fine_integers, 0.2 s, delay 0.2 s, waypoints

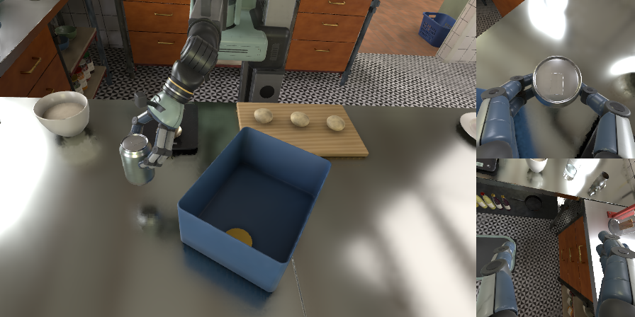R 528 -8 1222, 24 60 -76, 95 1 31, 126, tips 0 -75 146, 12 74 147, -12 74 147. L 241 810 1051, 53 36 -76, 56 -83 -1, 59, tips 0 39 145, 12 -37 147, -12 -36 146. Camera 108 1278 1523, -13 -68 -72, -99 9 9
52787,-778,122190,-18342,-20510,-9491,12610,0,-7487,14559,1152,7361,14675,-1151,7361,14675,24051,81012,105147,-26529,-8031,-9680,5864,0,3921,14546,1151,-3699,14660,-1152,-3608,14648

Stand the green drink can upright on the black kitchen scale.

52769,-790,122187,-18338,-20501,-9496,12610,0,-7487,14559,1152,7360,14675,-1151,7360,14675,22508,71856,105674,-28480,-3766,-10368,4492,0,2783,14424,1152,-2858,14555,-1152,-2680,14539
